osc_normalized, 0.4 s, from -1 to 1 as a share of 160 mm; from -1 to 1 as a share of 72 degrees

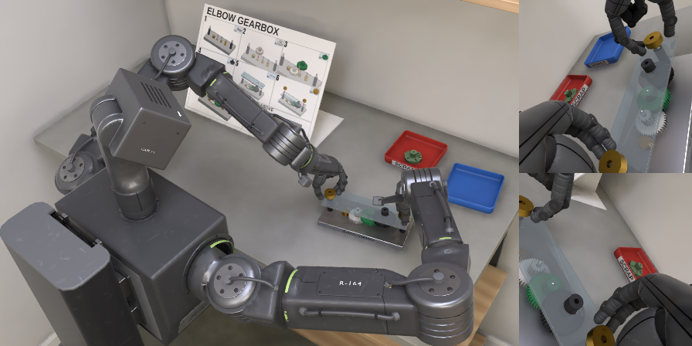R 514 -255 922, -1 -1 -100, 81 59 -2, 28, tips 12 19 104, 20 60 106, 5 59 105, -8 34 50, -18 34 45. L 471 -88 922, -1 0 -100, -91 41 1, 29, tips 12 -19 105, 20 -60 105, 6 -60 106, -8 -35 54, -18 -33 48. Base. Camera -303 -671 1909, 51 52 -69, 66 -75 -8

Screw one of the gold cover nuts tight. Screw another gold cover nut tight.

[0.001, -0.003, 0.001, 0.002, -0.002, 0.611, 0.36, 0.005, 0.012, 0.000, 0.000, -0.019, -0.003, 0.006, -0.018, 0.000, 0.001, 0.001, 0.016, -0.001, -0.001, 0.013, 0.003, -0.001, -0.002, 0.000, -0.003, 0.606, 0.35, 0.000, -0.015, 0.000, 0.000, 0.013, 0.003, 0.000, 0.015, 0.000, 0.000, 0.000, 0.000, 0.004, -0.001, 0.010, 0.000, 0.000, 0.000]
